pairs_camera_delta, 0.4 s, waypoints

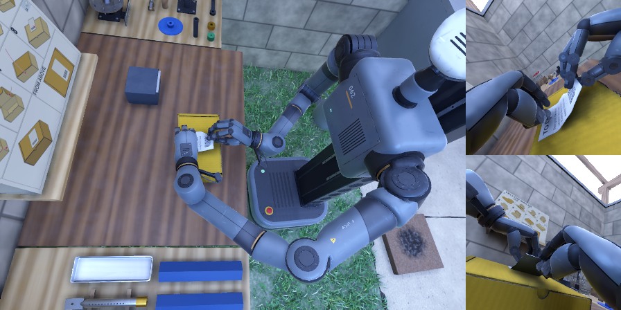R -72 -59 853, -96 13 24, -27 -59 -76, 0, tips 17 43 123, 24 52 125, 6 55 124, -13 46 120. L -151 -58 851, -23 -22 95, 4 97 23, 4, tips 17 -37 123, 24 -57 124, 6 -57 124, -13 -57 121. Base. Camera 1636, 16 -38 -91

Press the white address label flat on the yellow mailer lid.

R: position x=+0 y=+0 z=+0 rotation rx=-0.7 ry=+0.3 rz=+0.3 thumb thumb_x=+5 thumb_y=+18 thumb_z=-8 index index_x=-1 index_y=-14 index_z=-6 middle middle_x=+0 middle_y=-8 middle_z=-4 ring ring_x=+0 ring_y=+1 ring_z=+0 | L: position x=-1 y=+2 z=+7 rotation rx=+0.0 ry=-0.1 rz=+0.0 grip=+1 thumb thumb_x=+0 thumb_y=+0 thumb_z=+0 index index_x=+0 index_y=+0 index_z=+1 middle middle_x=+0 middle_y=-1 middle_z=+1 ring ring_x=+0 ring_y=+0 ring_z=+0 | base forward=+0 left=+0 turn_left=+0.0
